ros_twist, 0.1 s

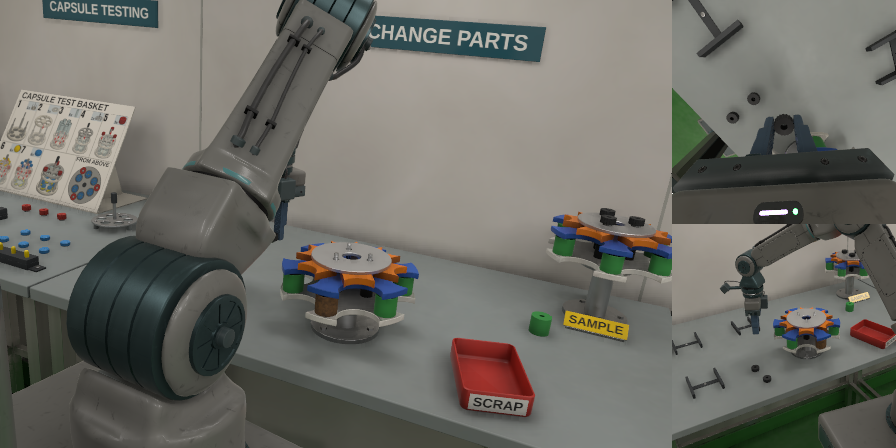R 570 269 127, 0 1 -100, 95 -31 -1, 25. Base. Camera -242 -330 476, 83 47 -30, 52 -85 8

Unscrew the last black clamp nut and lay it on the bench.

twist: {linear: {x: 0.000, y: 0.091, z: -0.231}, angular: {x: 0.00, y: 0.03, z: -1.54}}
gripper: {position: 0.000}
cmd_vel: {linear: {x: 0.000, y: 0.000}, angular: {z: 0.00}}
